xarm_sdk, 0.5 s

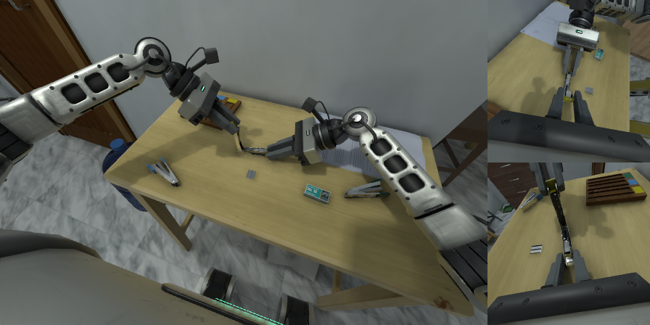R 466 55 15, -11 81 -58, 99 13 0, 18. L 452 157 94, 10 -72 -69, -99 -13 0, 19. Base. Head 18 52. Camera 111 22 419, 58 18 -79, 30 -95 0
right.set_servo_cartesian([466.2, 54.8, 15.5, -179.7, -54.8, 97.3])
right.set_gripper_position(138)
left.set_servo_cartesian([451.8, 156.9, 93.7, -179.9, -46.2, -82.4])
left.set_gripper_position(147)
base.move(0.0, 0.0, 0.0)
head.move(17.5, 52.3)

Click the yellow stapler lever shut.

right.set_servo_cartesian([466.1, 55.5, 15.5, -179.7, -54.9, 97.4])
right.set_gripper_position(92)
left.set_servo_cartesian([461.3, 82.5, 73.4, -179.7, -42.5, -82.6])
left.set_gripper_position(134)
